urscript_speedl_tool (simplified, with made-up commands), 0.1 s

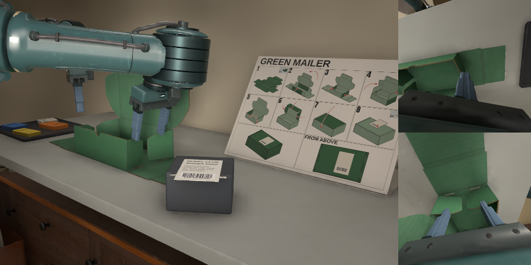R -125 214 910, -20 96 19, -68 0 -73, 70. L -337 178 1054, 5 100 -2, -39 4 92, 0. Base. Camera 1159, 0 23 97, 100 0 0

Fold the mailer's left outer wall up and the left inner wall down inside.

right: speedl(in_tool([0.000, 0.000, 0.000, 0.00, 0.00, 0.00]), a=5)
right: rq_move(93)
left: speedl(in_tool([-0.001, 0.276, 0.088, 0.02, 0.05, -0.69]), a=5)
left: rq_move(255)
set_base([0.000, 0.000, 0.00])
